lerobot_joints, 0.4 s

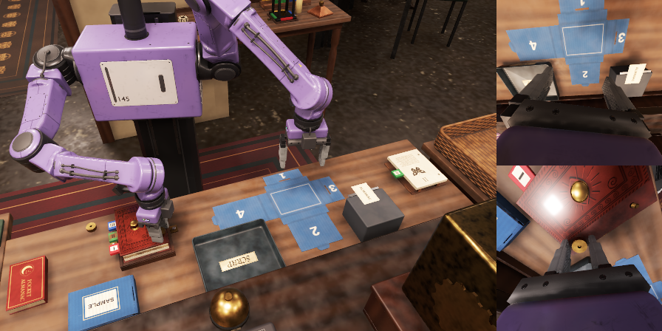R joints 72 5 105 78 28 122 129, 496 55 74, 0 0 -100, -98 22 0, 36. L joints 155 -11 -41 116 47 -65 -37, 392 437 202, 0 0 -100, 0 100 0, 94. Torso joints 709. Base. Camera 1093 243 869, -72 5 -69, 7 100 0
{"right_j1.pos": 71.9, "right_j2.pos": 5.4, "right_j3.pos": 104.6, "right_j4.pos": 77.9, "right_j5.pos": 27.5, "right_j6.pos": 121.6, "right_j7.pos": 129.4, "right_grip.pos": 38, "left_j1.pos": 155.2, "left_j2.pos": -11.0, "left_j3.pos": -41.4, "left_j4.pos": 116.0, "left_j5.pos": 47.3, "left_j6.pos": -64.6, "left_j7.pos": -36.9, "left_grip.pos": 100, "t1.pos": 708.8, "forward.pos": 0.0, "left.pos": 0.0, "turn_left.pos": 0.0}

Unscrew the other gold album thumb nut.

{"right_j1.pos": 72.2, "right_j2.pos": 5.4, "right_j3.pos": 104.3, "right_j4.pos": 77.8, "right_j5.pos": 28.0, "right_j6.pos": 121.3, "right_j7.pos": 127.7, "right_grip.pos": 0, "left_j1.pos": 155.2, "left_j2.pos": -11.0, "left_j3.pos": -41.4, "left_j4.pos": 116.0, "left_j5.pos": 47.3, "left_j6.pos": -64.6, "left_j7.pos": -36.9, "left_grip.pos": 100, "t1.pos": 708.8, "forward.pos": -0.1, "left.pos": 0.0, "turn_left.pos": 0.0}
